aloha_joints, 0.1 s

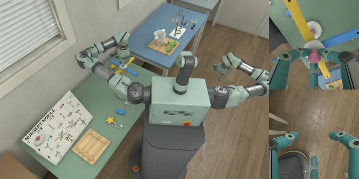R joints 75 75 -76 127 -150 105 -28, 448 -406 279, 38 -18 -91, -66 -74 -13, 77, tips 0 -46 146, 40 23 146, -41 24 147. L joints 105 62 -94 115 -122 120 77, 427 328 356, 1 5 -100, 44 90 5, 21, tips 0 19 145, 15 -9 145, -16 -10 145. Torso joints 406. Base. Camera -543 187 1298, 61 4 -79, 6 -100 0
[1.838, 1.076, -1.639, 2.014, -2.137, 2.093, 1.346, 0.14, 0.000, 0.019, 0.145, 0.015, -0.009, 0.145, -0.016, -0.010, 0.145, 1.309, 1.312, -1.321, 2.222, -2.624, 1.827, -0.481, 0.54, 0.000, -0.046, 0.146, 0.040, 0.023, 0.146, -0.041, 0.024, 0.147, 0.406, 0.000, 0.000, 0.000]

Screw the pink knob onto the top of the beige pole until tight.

[1.892, 1.073, -1.708, 2.016, -2.100, 2.047, 0.799, 0.04, 0.000, -0.002, 0.134, -0.009, 0.005, 0.128, 0.009, 0.006, 0.127, 1.309, 1.312, -1.321, 2.221, -2.624, 1.826, -0.481, 0.55, 0.000, -0.047, 0.146, 0.040, 0.023, 0.146, -0.041, 0.024, 0.147, 0.406, 0.000, 0.000, -0.001]
